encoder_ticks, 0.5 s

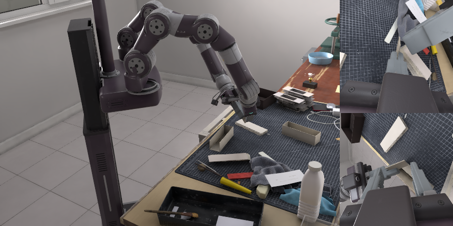R joints 20 32 53 68 64 47 -68, 489 -191 171, 25 61 -76, -3 -77 -63, 56. L joints -23 47 53 55 109 44 -129, 483 -151 139, 20 -80 -57, -84 -44 32, 1. Torso joints 785. Camera -41 -1444 858, 14 88 -45, 98 -19 -7
2277,2414,2653,2826,2780,2578,1275,56,1783,2585,2654,2677,3289,2543,582,1,785

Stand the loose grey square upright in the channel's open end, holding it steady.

2290,2395,2651,2863,2787,2578,1348,56,1794,2557,2754,2558,3236,2535,156,1,782
